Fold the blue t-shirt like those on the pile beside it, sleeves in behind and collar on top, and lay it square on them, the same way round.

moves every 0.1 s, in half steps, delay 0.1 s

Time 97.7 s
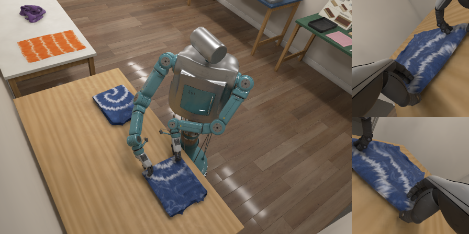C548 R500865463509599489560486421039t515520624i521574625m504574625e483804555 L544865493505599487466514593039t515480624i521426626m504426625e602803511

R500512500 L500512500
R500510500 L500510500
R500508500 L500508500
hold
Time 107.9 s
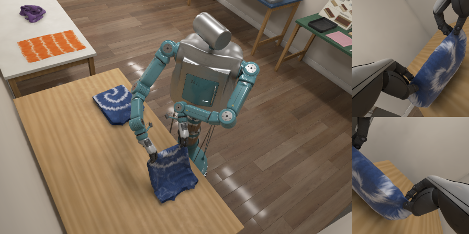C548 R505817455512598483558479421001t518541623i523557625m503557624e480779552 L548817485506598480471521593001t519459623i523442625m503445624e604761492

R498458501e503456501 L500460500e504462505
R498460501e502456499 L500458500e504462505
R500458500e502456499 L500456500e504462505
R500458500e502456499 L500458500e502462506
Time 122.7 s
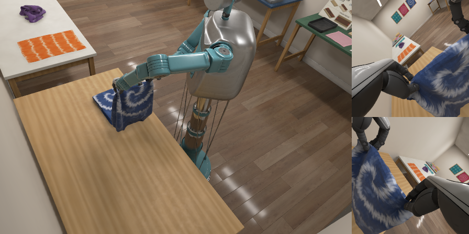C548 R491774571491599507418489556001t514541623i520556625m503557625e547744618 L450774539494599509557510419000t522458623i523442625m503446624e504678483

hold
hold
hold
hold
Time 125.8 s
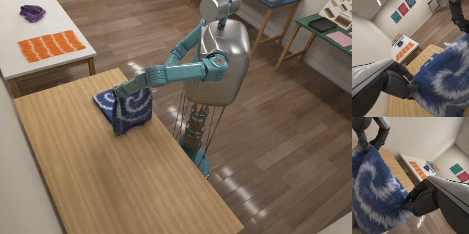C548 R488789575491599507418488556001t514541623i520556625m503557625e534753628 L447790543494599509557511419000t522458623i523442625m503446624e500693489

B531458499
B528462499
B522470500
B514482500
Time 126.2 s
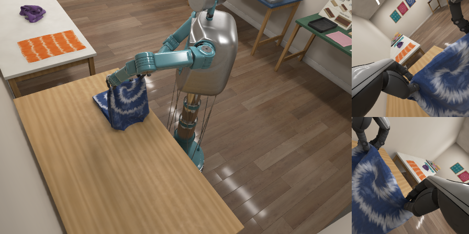C548 R475790597491599506418489557001t514541623i520556625m503557625e522753648 L434790565494599508557510418000t522458623i523442625m503446624e488693508

hold
hold
hold
hold
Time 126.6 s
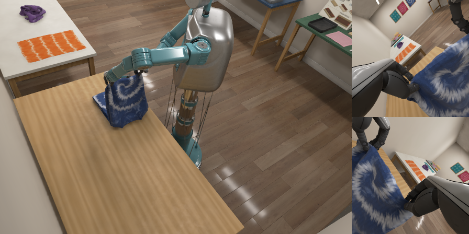C548 R472790602491599506418489557001t514541623i520556625m503557625e519753653 L431790570494599508557510418000t522458623i523442625m503446624e484693513

hold
hold
hold
hold
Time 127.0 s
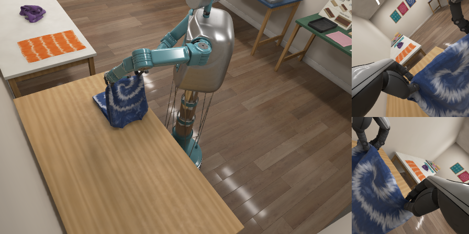C548 R472790601491599507418489557001t514541623i520556625m503557625e519753653 L431790570494599508557510418000t522458623i523442625m503446624e485693513

hold
hold
hold
hold
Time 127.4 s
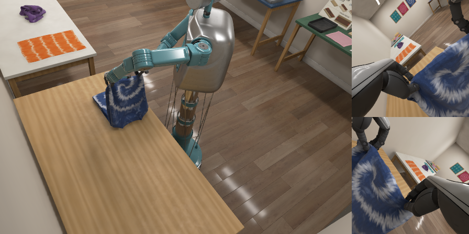C548 R472790601491599507418489557001t514541623i520556625m503557625e519753653 L431790569494599509557510418000t522458623i523442625m503446624e485693513

hold
hold
hold
hold
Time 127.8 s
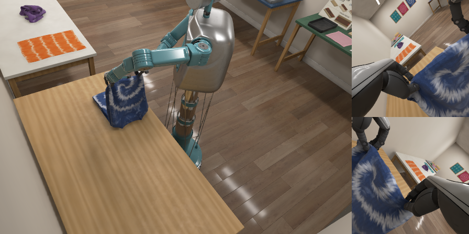C548 R472790601491599507418489557001t514541623i520556625m503557625e519753653 L431790569494599509557510418000t522458623i523442625m503446624e485693513

hold
hold
hold
hold
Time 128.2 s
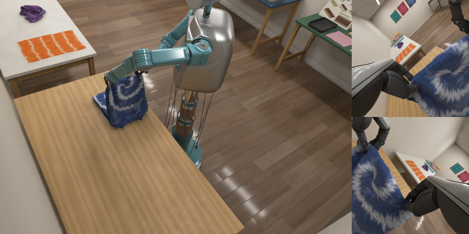C548 R472790601491599507418489557001t514541623i520556625m503557625e519753653 L431790569494599509557510418000t522458623i523442625m503446624e485693513

hold
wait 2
R500502500 L500502500
R500512500e500512500 L500512500e500512500
R500528500e500530500 L500528500e500528500
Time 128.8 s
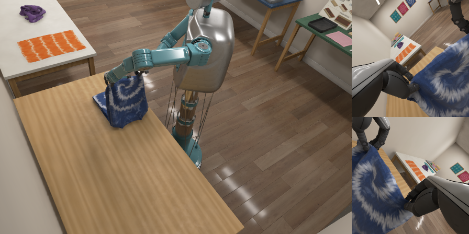C548 R472790601491599507418489557001t514541623i520556625m503557625e519753653 L431790569494599509557510418000t522458623i523442625m503446624e485693513

R500542500e500542500 L500542500e499542498
R500552500e502546499 L500552500e499550498
R500550500e503546501 L499552498e497550499
R500548500e500544500 L499548498e497546499
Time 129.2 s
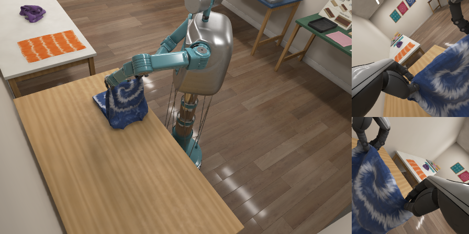C548 R472798601491599507418489557001t514541623i520556625m503557625e520761653 L431798569494599509557510418000t522458623i523442625m503446624e484702513

R500542500e498542501 L500540500e499542498
R500540500e498542501 L500538500e499540496
R500540500e498542501 L500540500e497540499
R500540500e498542501 L500540500e497540499
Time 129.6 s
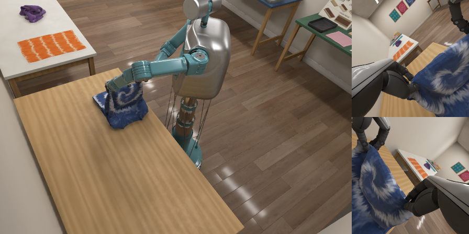C548 R472808601491599507418489557001t514541623i520556625m503557625e519770653 L431808569494599509557510418000t522458623i523442625m503446624e484711513

R500538500e498542501 L500540500e497540499
R500538500e498542501 L500538500e499538496
R500530500e496542500 L500530500e499532496
R500516500e496530500 L500516500e499518496
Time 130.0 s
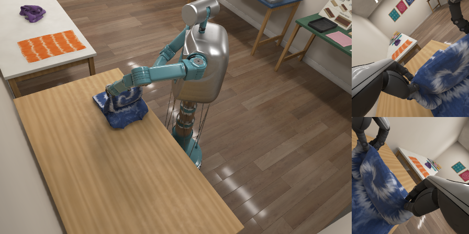C548 R472816601491599507418489557001t514541623i520556625m503557625e519779653 L431817569494599508557510418000t522458623i523442625m503446624e484720512

hold
hold
hold
L500502500
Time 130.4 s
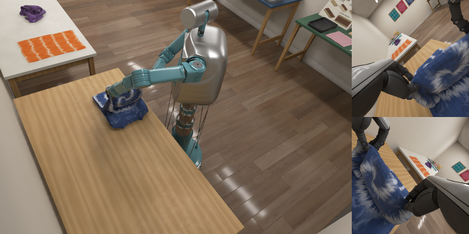C548 R472818601491599507419489557001t514541623i520556625m503557625e518783653 L431818569494599509557511418000t522458623i523442625m503446624e483722511

hold
hold
B502498500
B509491500
B519481500
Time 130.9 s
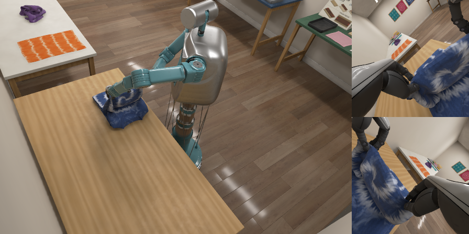C548 R472818601491599507418489557001t514541623i520556625m503557625e518783653 L431818569494599509557511418000t522458623i523442625m503446624e483722512

B529471500
B535464500
B538462500
B536464500
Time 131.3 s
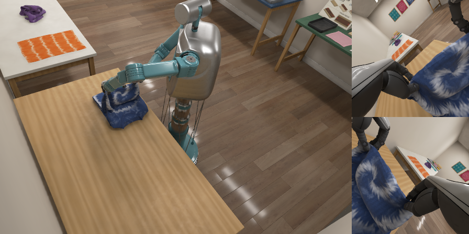C548 R461819614491599507418489557001t514541623i520556625m503557625e508783666 L421819582494599509557511418000t522458623i523442625m503446624e473722524

B531469500
B522477500
B511489500
hold
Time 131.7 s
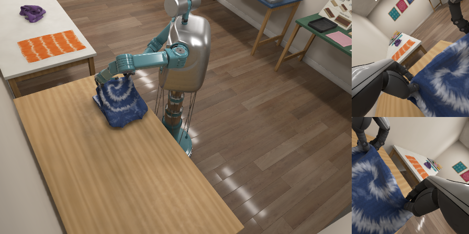C548 R448819630492599506418489557001t514541623i520556625m503558625e495783681 L407819598494599508557510418000t522458623i523442625m503446624e460722540

R506498493
hold
hold
hold
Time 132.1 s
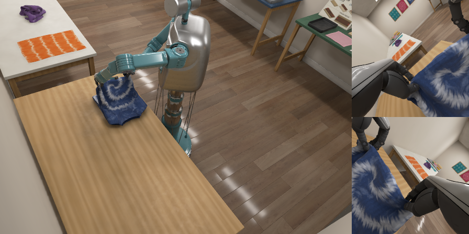C548 R449818629491599507418489557001t514541623i520556625m503557625e495783681 L408818597494599509557511418000t522458623i523442625m503446624e460722540

hold
hold
hold
hold
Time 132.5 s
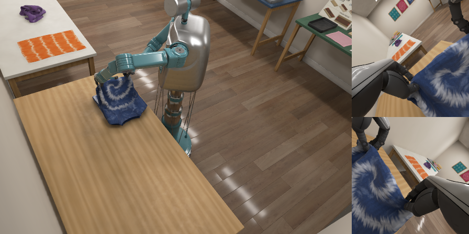C548 R449818629491599507418489557001t514541623i520556625m503557625e495783681 L408819598494599509557510418000t522458623i523442625m503446624e460722540

hold
hold
hold
hold
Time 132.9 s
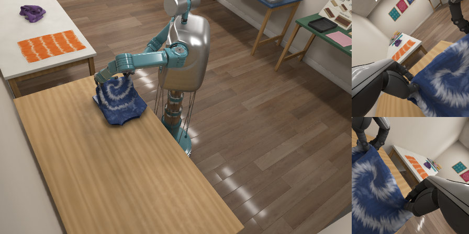C548 R448819630491599507418489557001t514541623i520556625m503557625e495783681 L407819598494599509557510418000t522458623i523442625m503446624e459722540

R500506500e502508499 L500506500e500506500
R500520500e504524499 L500520500e497520499
R500538500e507542497 L500538500e497538499
R500550500e511554496 L500550500e497550497
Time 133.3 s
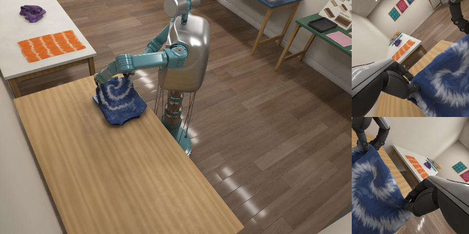C548 R448820630491599507418489557001t514541623i520556625m503557625e495785681 L408820598494599508557510418000t522458623i523442625m503446624e459724540

R500556500e515558494 L500556500e497554497
R500548500e511554496 L500548500e497548497
R500542500e509552496 L500542500e496542495
R500540500e509552496 L500540500e496540495
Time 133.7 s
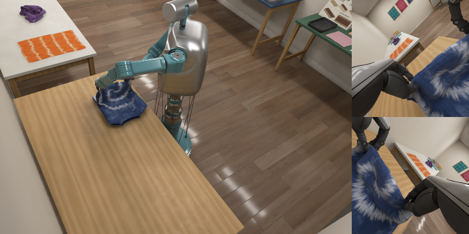C548 R448831630491599507418489557001t514541623i520556625m503557625e498796680 L408832598494599509557510418000t522458623i523442625m503446624e459734540

R500540500e509552495 L499540498e496542495
R500540500e507550495 L497538499e495540493
R502534499e503548497 L500532500e495534493
R500518500e499536496 L501518502e498520494
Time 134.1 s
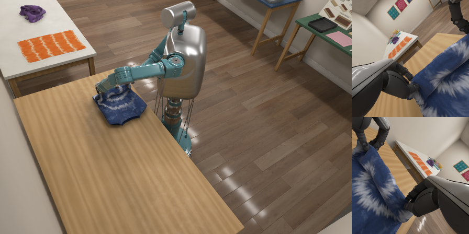C548 R448840630491599507418489557001t514541623i520556625m503557625e499807679 L407840598494599508557510418000t522458623i523442625m503446624e458743538

L500504500
hold
R502500499
hold
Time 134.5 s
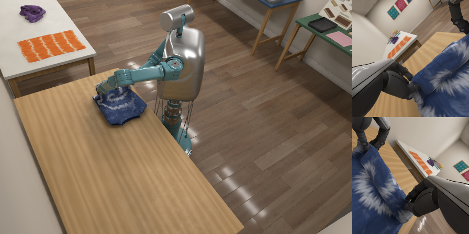C548 R448842630491599507418489557001t514541623i520556625m503557625e499812679 L407842598494599509557511418000t522458623i523442625m503446624e457745537

hold
hold
hold
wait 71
R492504512499502496500e492496512 L491504510497500499500
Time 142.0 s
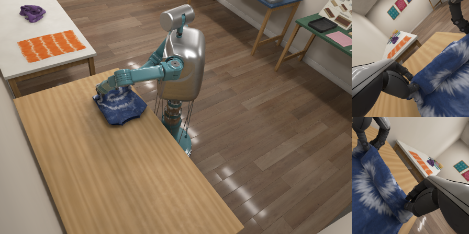C548 R448842629491599507418489557001t514541623i520556625m503557625e499812679 L408842598494599509557510418000t522458623i523442625m503446624e457746537

R483508522496502495500e489496521 L484508521494500496500
R478510528495502493500e492498524 L480508527494498496500
R480510527495504493500 L480508525494498496500
R481508524495504493500 L483510522494498496500
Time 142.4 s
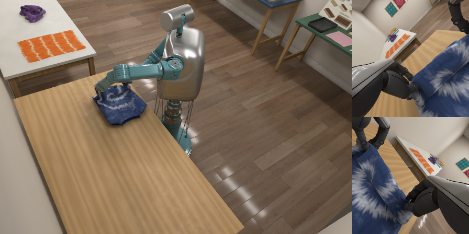C548 R445844634495600504419494558001t514541623i520556625m503557625e498811682 L404844602496600505558506419000t522458623i523442625m503447624e455744545

R483510524496504495500e491494523 L483510522494500496500e492514531
R483510522494502496500e490494523 L483510522494500496500e494516528
R483510522493502494500t506531484 L484510519493498494500e495512532
R486510518495504493500 L486510518494498496500e495512532
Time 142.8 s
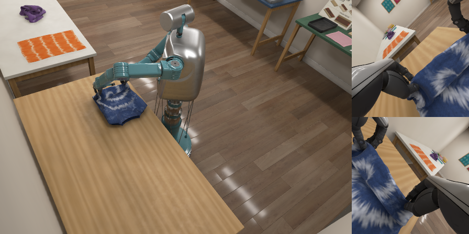C548 R442846638499600500420499560001t514541623i520556625m503557625e496810686 L401846606500600501558501418000t522458623i523442625m503447624e453747553

R487510518495504493500 L487510516492498497500e497510531
R487510516496502495500 L489512515492498497500e498512529
R489510515496502495500 L488510513494498496500
R489510515496502495500 L489510515496500495500
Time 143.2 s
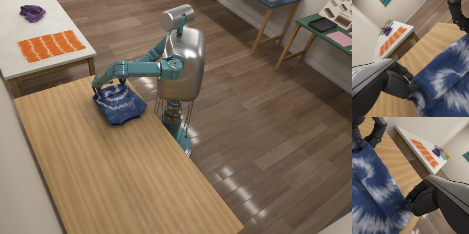C548 R439848642504600497421505562001t514541623i520556625m503557625e496810689 L398848609503600496559495419000t522458623i523442625m503447624e452749559

R489512515496502495500 L490512512494500496500
R490512514496502495500 L490512512495498498500
R490510514496502495500 L490510512495498498500
R490512512495502493500 L490512512494500496500
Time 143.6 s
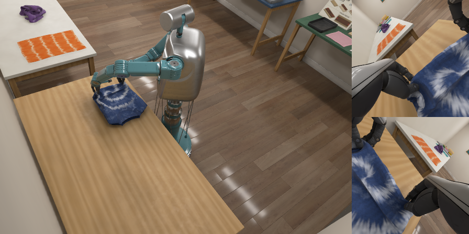C548 R437850645507600494423510563001t514541623i520556625m503557625e496810690 L396850612506600492559490420000t522458623i523442625m503447624e451753566

R489512511496502495500 L489512511494500496500
R491512510496502495500 L491512510494500496500
R492512512496502495500 L491510510494500496500
R491510510496502495500 L493512509494500496500
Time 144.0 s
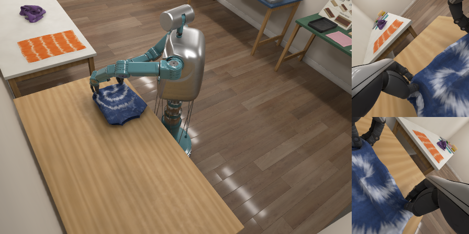C548 R435853647511599491424515563001t514541623i520556625m503557625e495810691 L394853614509599488559485421000t522458623i523442625m503447624e452758571

R493512509496502495500 L493512509495500498500
R495512508496502495500 L492512507495498498500e510538520
R496512506496502495500 L494512507496498495500e515540522
R497508503497502497500 Le508526514
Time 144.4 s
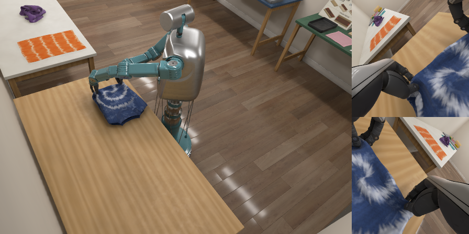C548 R433855649515598487426519564001t514541623i520556625m503558625e495810692 L393855616512598484559480422000t522459623i523442625m503447624e454764577

L499504503
hold
hold
hold
L500500500498500501500
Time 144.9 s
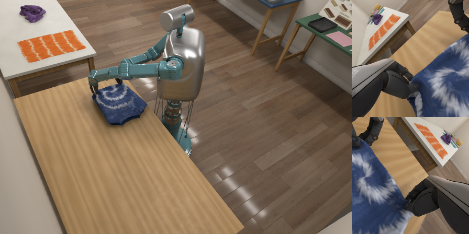C548 R433856649516598486426521564001t514541623i520556625m503558625e495810692 L393856616513598484559479422000t522459623i523442625m503447624e455768578

hold
hold
hold
hold
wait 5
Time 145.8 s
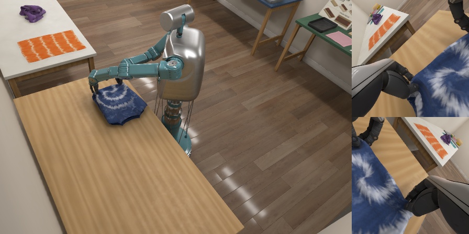C548 R433856649515598486426521564001t514541623i520556625m503558625e495810692 L393856616513598483559479422000t522459623i523442625m503447624e455768579

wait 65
R501500502t505528486i499479490m501490495 Lt497473487i497522491m501507497
R499500503t503515494i500488495m501494498 L499500503503500501500t495486494i497513495m501502499
R497500503t502499500i500500499m501500500 L497500503t494502500i501502499m501495501
R497500503503500501500t501494501i499503500m501501500 Lt495507501i503499500m501494502
Rt500489501i499507500m500506500 L499500503t494511501i502495500m500491501
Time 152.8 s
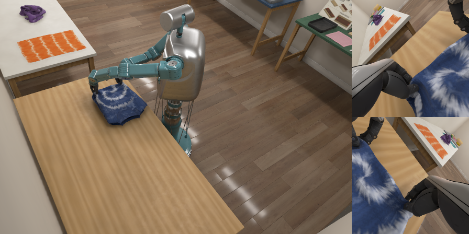C548 R433856649516598486426521564003t515540624i522557625m504558625e495810692 L393856616512598484559480422002t520460623i520441626m504445624e455768578

R499498503t500493500i499504500m500503500 Lt495508501i501497500m500495501e502504495
R498498501501500502500t500490500i500507500m500507500 L501498502t497510500i501494500m500494500
R498498501t500497500i500502500m500502500 L500498500503500501500t500503500i500498500m500498500
R500498500t500495500i500505500m500506500 Lt501505500i500494500m500495500
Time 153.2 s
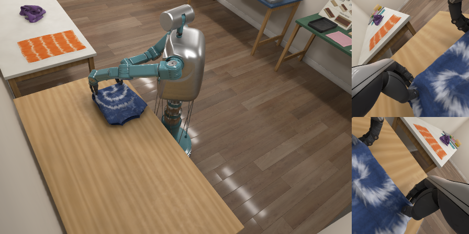C548 R432856650515598488426519564019t515530624i521563625m504563625e495809693 L392856617512598484559480422019t514471624i522437625m504437626e455769578

Rt500499500i500502500m500502500 L498498501t501501500i500498500m500498500
R500498500501500502500t500495500i500506500m500506500 Lt501505500i500494500m500494500e502502493
R500496500t500498500i500502500m500502500 L501498502501500502500t500502500i500498500m500498500
R500496500t500494500i500506500m500506500 L502496499t500506500i500493500m500493500
